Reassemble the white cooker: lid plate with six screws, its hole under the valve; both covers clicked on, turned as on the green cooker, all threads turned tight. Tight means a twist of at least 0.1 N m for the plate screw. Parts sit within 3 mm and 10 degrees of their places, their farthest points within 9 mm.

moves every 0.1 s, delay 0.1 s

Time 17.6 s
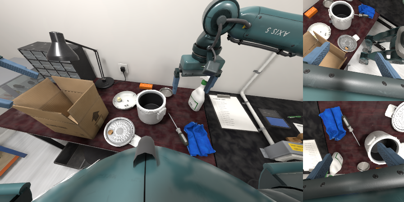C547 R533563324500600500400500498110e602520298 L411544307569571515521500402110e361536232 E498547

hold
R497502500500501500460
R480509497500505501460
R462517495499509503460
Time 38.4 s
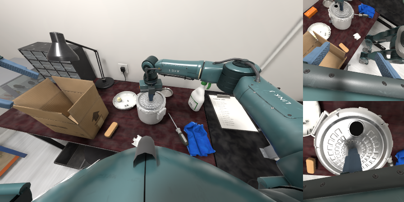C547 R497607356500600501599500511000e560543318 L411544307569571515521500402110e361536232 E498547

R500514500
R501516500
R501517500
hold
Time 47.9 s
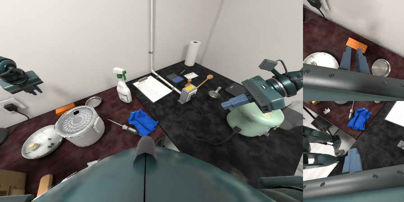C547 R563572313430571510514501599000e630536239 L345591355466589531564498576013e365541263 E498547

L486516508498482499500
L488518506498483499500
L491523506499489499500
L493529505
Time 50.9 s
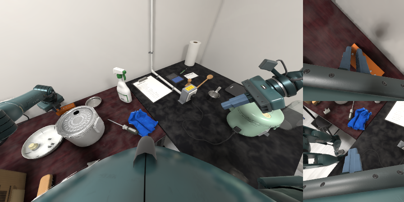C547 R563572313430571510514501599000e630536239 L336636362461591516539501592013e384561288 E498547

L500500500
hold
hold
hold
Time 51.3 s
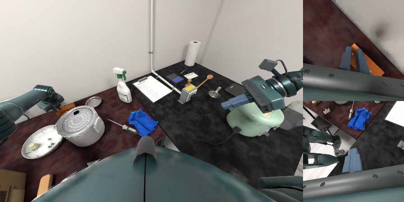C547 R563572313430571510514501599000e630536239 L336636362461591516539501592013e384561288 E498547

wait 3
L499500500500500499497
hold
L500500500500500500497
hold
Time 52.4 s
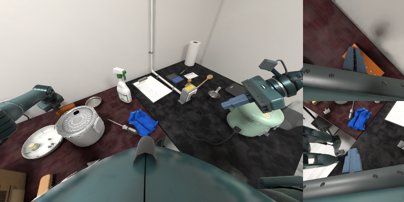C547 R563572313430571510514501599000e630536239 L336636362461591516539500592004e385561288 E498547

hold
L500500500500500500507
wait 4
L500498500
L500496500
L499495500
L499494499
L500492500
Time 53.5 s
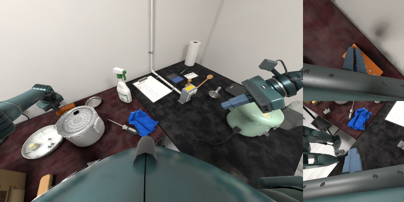C547 R563572313430571510514501599000e630536239 L336635362461591516539500592004e384560287 E498547

L500490500
L500486500
L502483499
L513479495
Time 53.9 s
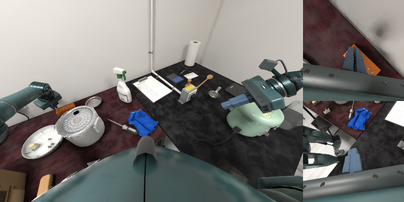C547 R563572313430571510514501599000e630536239 L336630362461591516539501592004e381558285 E498547

L525476488
L531472484
L534471482
L536470482500499500500
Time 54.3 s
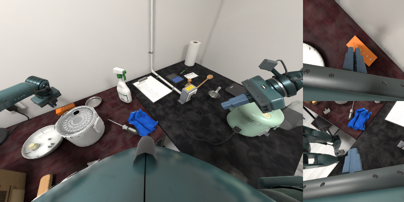C547 R563572313430571510514501599000e630536239 L345620357461591516539500592004e372552276 E498547

L536470482
L536470482
L536470482500500499500
L537475481
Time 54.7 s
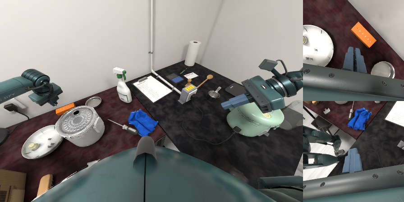C547 R563572313430571510514501599000e630536239 L360607349461590516539500592004e367546267 E498547

L541479480
L543487480
L544494479
L545498478
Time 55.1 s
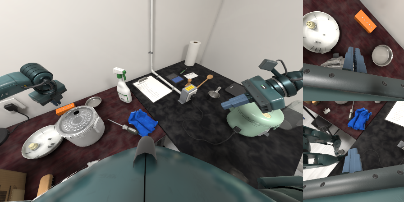C547 R563572313430571510514501599000e630536239 L377598340461591517539500592004e365544264 E498547

L544499478e502501506
L532500484e502500506
L514501494e502499505
L503501500500500499500
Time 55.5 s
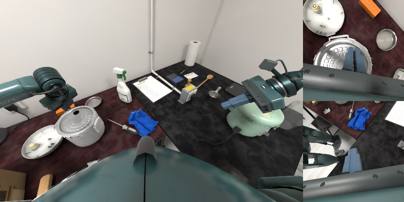C547 R563572313430571510514501599000e630536239 L394597331461591516539500592004e366544266 E498547

hold
hold
L493502502
L485505505
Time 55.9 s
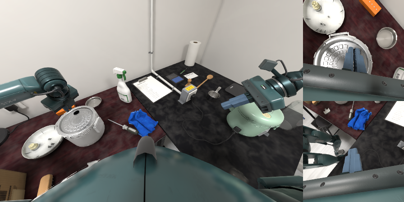C547 R563572313430571510514501599000e630536239 L395597331462591516539500592004e366544266 E498547

L480506506
L480507507
L486508505
L493508502
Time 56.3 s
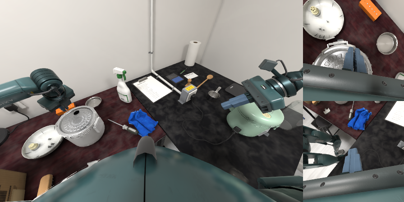C547 R563572313430571510514501599000e630536239 L387600333462591516539500592004e365544263 E498547

L498506501
hold
hold
hold
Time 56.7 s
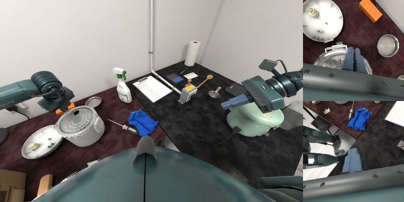C547 R563572313430571510514501599000e630536239 L386602334462591516539500592004e365545263 E498547

L500501500
L500503500
L500504500
L500504500
L500503500
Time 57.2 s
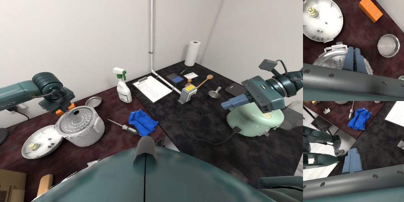C547 R563572313430571510514501599000e630536239 L386603334461591516539500592001e365545263 E498547

L500500500
hold
hold
hold
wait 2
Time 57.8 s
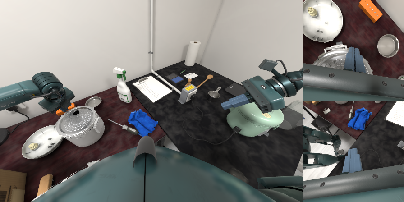C547 R563572313430571510514501599000e630536239 L386603334462591516539500592001e365545263 E498547

L500500500500500500511
hold
hold
hold
L500500500500500499500
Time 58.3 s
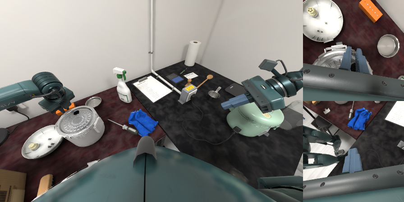C547 R563572313430571510514501599000e630536239 L386603334462591516539500592012e365545263 E498547

L500500500498500496500
L501500499496500491500
L502501499495500488500
L502502499494500486500
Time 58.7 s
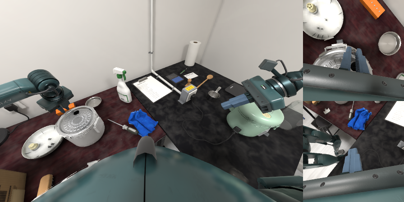C547 R563572313430571510514501599000e630536239 L386603334470595513539500592012e365545262 E498547

L502502499494500485500
L502502498494500485500
L503501498494500485500
L503501499496489488500
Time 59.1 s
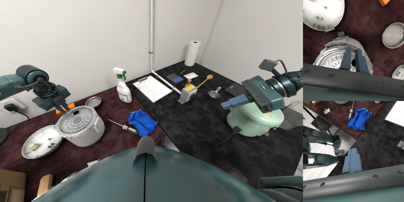C547 R563572313430571510514501599000e630536239 L387604333492600504539500592012e365544261 E498547

L501501500499471494500
L500501500500459498500
L500501500500456500500
L500501500501455500500
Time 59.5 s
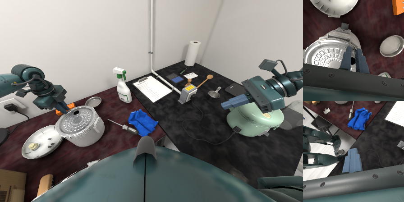C547 R563572313430571510514501599000e630536239 L387604333500600500495500600012e365545262 E498547

L500501500501455500500
L500501500500455500500e500498501
L500501500500454500500
L500500500501465500500
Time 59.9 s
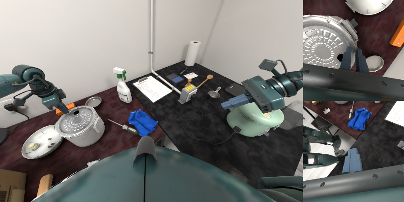C547 R563572313430571510514501599000e630536239 L387604333500600500433500575012e365545262 E498547

L500500500500483500500
hold
L500500500500500500500
L500500500
L500501500500499501500
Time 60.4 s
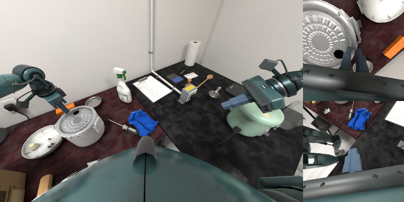C547 R563572313430571510514501599000e630536238 L387604333500600500418500557012e365545262 E498547

L501503501
L501504501500499500500
L500503500501499500500
L500502500
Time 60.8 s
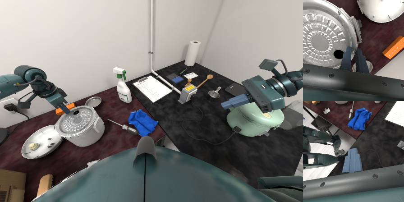C547 R563572313430571510514501599000e630536239 L388605333499600500417499556012e365545262 E498547

L500500500
L500500500499500500500
hold
hold
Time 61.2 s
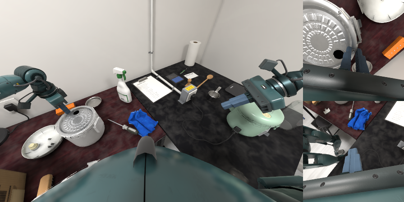C547 R563572313430571510514501599000e630536239 L388605333499600500416499555012e365545262 E498547

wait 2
L499500499500500500488
L499500499500504500500
L499500499500523500500
L500500500499544500500
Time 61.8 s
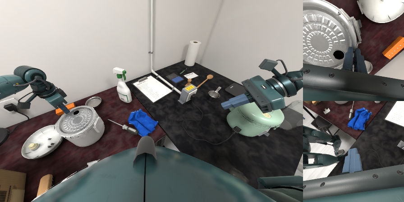C547 R563572313430571510514501599000e630536239 L387605333499600500418499557005e365545262 E498547

L500500500499554500500
L500500500499555500500
L500500500499556500500
L500500499499556500500
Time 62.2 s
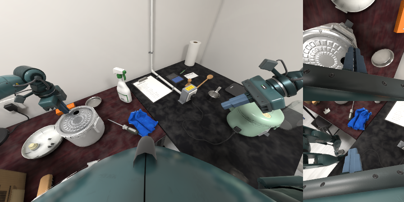C547 R563572313430571510514501599000e630536239 L387605333500600500476500597004e365545262 E498547

L500499499499556500500
L500499499499556501500
L500500499499556501500e500495502
L500500499499557500500
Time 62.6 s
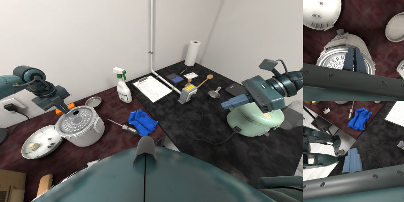C547 R563572313430571510514501599000e630536238 L387605333499600501556500583004e365545262 E498547

L500500499499557501500
L500500499499557501500
L500500499498556501500
L500500499498556501500
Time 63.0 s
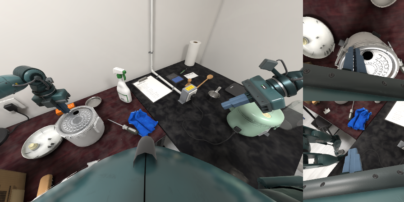C547 R563572313430571510514501599000e630536238 L387605333500600501599500513004e365544262 E498547

L500500499499556500500
L499500499499557500500
L499500499499557501500
L499500499499555501500
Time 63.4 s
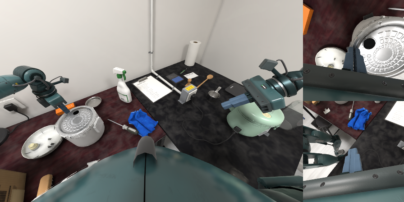C547 R563572313430571510514501599000e630536238 L388605333500600501576500435004e365544262 E498547

L499500499499556501500
L499500500499557501500
L499500500499557501500
L499500500499556501500e500496501
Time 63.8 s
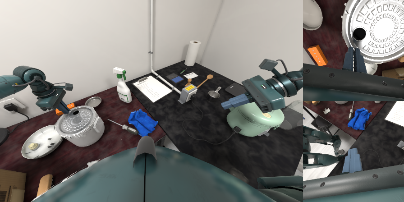C547 R563572313430571510514501599000e630536239 L388605333500600500503500400004e365545262 E498547

L499499500499557501500
L499499500499557501500
L499500501499557501500
L499500501500556501500
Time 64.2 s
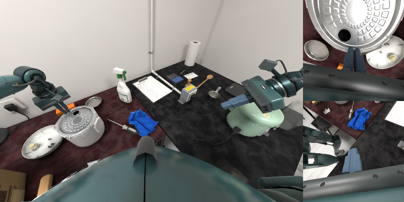C547 R563572313430571510514501599000e630536239 L388605333500600500428500431004e365544262 E498547

L499500501500556501500
L499500500499552501510
L500499500499533501508
hold
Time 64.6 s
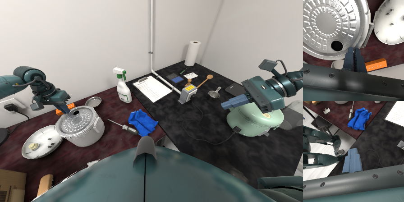C547 R563572313430571510514501599000e630536239 L387605333500600500400500505008e365544262 E498547

L501500500500502500500
L500500500500496500500
L500500500501477500500
L500500500501456500500
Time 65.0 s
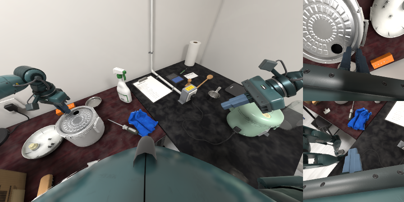C547 R563572313430571510514501599000e630536239 L387605333499600500401499514012e365544262 E498547

L500500500501446500500
L500501500501444500500e500498501
L500501500501445499500
L500500500501444499500
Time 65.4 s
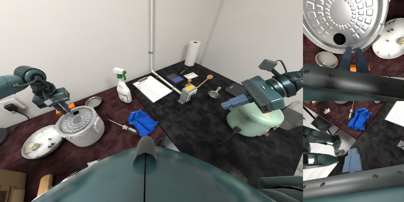C547 R563572313430571510514501599000e630536239 L387605333499600500417499444012e365544262 E498547

L500500500501444500500
L500500500501445500500
L500500500501445500500
L500500500501445500500
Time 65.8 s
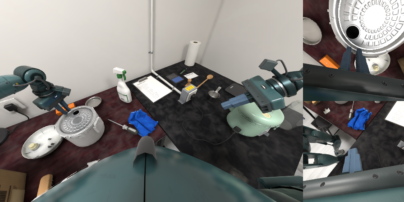C547 R563572313430571510514501599000e630536239 L387605333499600500486500401012e365544262 E498547

L500500500501444500500e500498501
L500500500501444500500
L500500500501445500500
L500500500501445500500
